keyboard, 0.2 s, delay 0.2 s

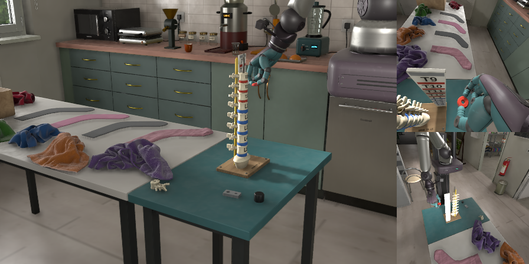R 182 322 1432, -18 92 -36, -51 22 83, 11, tips 17 28 107, 18 64 108, 6 45 63, -10 43 56, -22 42 51. Base. Camera 561, 0 32 95, 100 1 0

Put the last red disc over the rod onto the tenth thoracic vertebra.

> a3 r24 s14 i1 e8 x11
